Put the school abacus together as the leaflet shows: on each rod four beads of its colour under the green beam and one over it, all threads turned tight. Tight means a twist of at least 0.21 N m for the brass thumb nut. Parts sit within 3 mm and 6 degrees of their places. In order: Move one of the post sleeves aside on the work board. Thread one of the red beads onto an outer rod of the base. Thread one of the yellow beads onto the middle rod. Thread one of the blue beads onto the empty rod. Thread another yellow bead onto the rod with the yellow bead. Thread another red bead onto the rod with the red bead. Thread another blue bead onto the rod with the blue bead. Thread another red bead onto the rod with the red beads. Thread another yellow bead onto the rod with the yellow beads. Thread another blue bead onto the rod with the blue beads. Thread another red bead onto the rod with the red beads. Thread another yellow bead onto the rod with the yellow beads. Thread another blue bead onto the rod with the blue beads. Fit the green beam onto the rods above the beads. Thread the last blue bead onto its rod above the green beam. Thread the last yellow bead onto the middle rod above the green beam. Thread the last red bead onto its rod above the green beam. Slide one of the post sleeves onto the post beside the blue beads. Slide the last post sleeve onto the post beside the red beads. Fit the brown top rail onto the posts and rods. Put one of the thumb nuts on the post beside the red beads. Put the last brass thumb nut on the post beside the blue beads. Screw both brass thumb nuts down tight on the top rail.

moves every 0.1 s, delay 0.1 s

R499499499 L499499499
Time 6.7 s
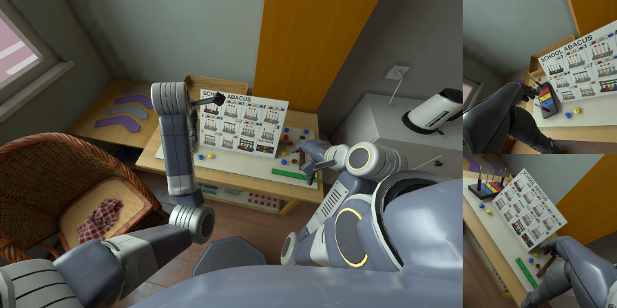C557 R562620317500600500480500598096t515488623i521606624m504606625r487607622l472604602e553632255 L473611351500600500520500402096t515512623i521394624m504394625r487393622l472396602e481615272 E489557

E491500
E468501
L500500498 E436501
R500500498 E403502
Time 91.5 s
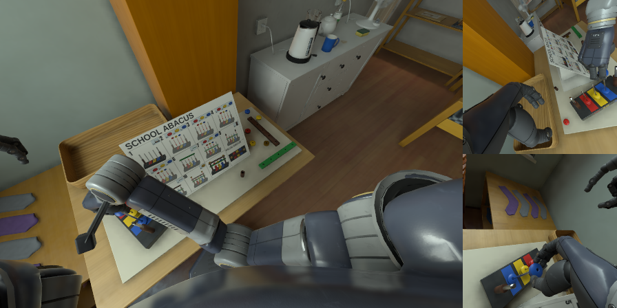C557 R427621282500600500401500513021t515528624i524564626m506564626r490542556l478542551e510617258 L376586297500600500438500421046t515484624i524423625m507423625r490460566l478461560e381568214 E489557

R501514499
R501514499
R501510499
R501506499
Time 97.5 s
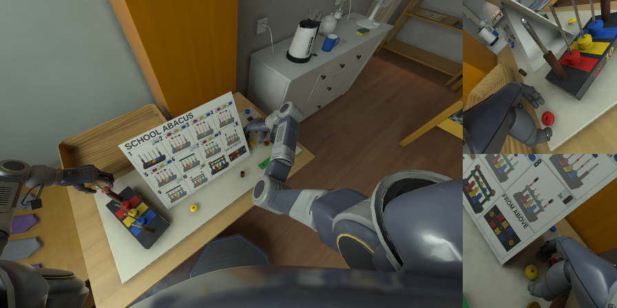C557 R532660374500600500413500549046t515516625i523578626m506578626r490541566l479539560e535620292 L377660314500600500414500449046t515484624i524423625m507423625r490460566l478461560e388595238 E489557

L501506499t500491500i500508500m499508500
L501513499501501501500t500488500i500512500m499512500
L502513500t500488500i500512500m500512500
L501508500t500498500i499501500m500501500
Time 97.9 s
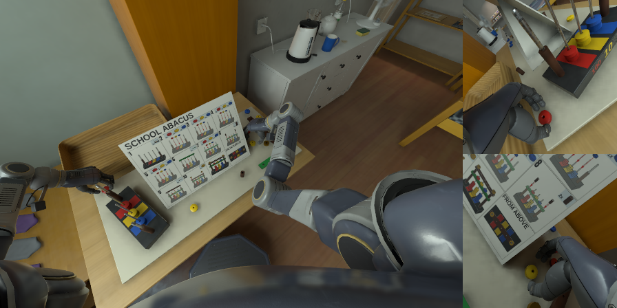C557 R532660374500600500413500549046t515516625i523578626m506578626r490541566l479539560e535620292 L377664314500600500414500450029t515475625i524432626m506432625r490460566l478461560e388597239 E489557

L501503499500500500500t500494498i499502499m500502499r500500499l501499499
L501501499t501488497i499504499m500504498r500500497l501500497
Lt501484495i499508498m500508497l501500497
Lt501486496r500500497l501500497
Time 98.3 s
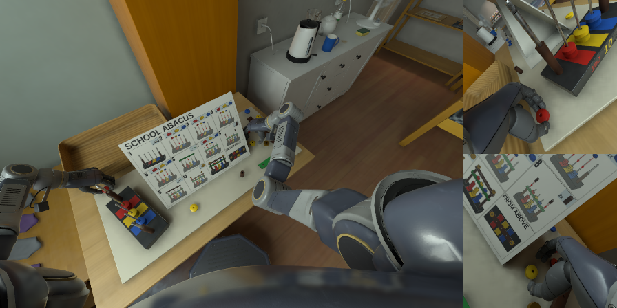C557 R532660374500600500413500549046t515516625i523578626m506578626r490541566l479539560e535620292 L377666314500600500414500450024t515472624i523434625m506433625r490460565l479461559e389597239 E489557

Lt501489497m500507498r500500497l501499497
Lt500492498i500505499m500506499r500500497
Lr500500497l500500498
L501497499t500491498r500499497l500500498
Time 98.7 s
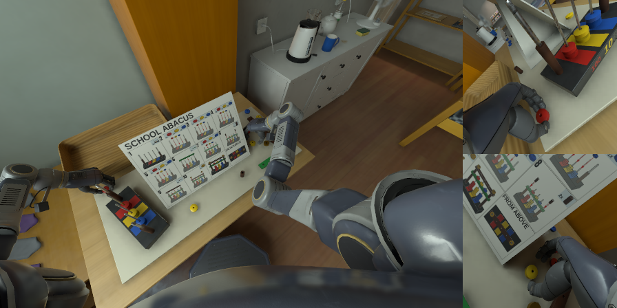C557 R532660374500600500413500549046t515516625i523578626m506578626r490541566l479539560e535620292 L377666314500600500414500450023t515472624i524435625m507433625r490460561l479460555e389597240 E489557

L501486499i499504499l500500498
L501474498
L501467495500501500500t501490498r500499498l500499498e493488491
L502464490500503500500e492486489
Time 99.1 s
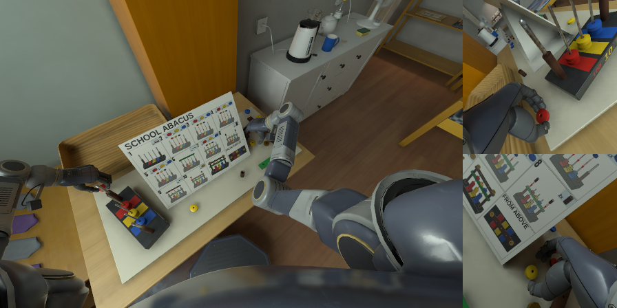C557 R532660373500600500413500549046t515516625i523578626m506578626r490541566l479539560e535620292 L377660314500600500414500450023t515472624i524435625m507434625r490459558l479460553e388596237 E489557

L503461483500506500500e492486486
L503457478500508500500m499506498r499499499l500499499e493485483
L504455475500510500500e493484483
L507454474500510500500t501488497i499505499r500498499e494484484
